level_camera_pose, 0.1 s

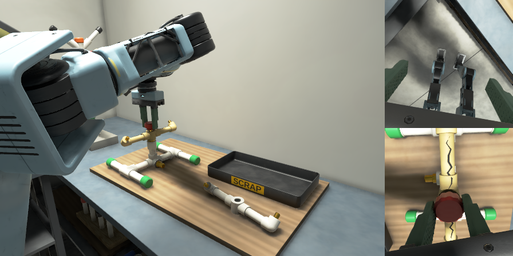R -161 258 898, 0 100 -1, -83 0 56, 37. L -518 182 754, 0 100 0, 99 0 -17, 110. Base. Camera 1235, -1 30 96, 100 4 0
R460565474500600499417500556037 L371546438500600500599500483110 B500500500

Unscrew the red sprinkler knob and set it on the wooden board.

R460565475499600500400499507027
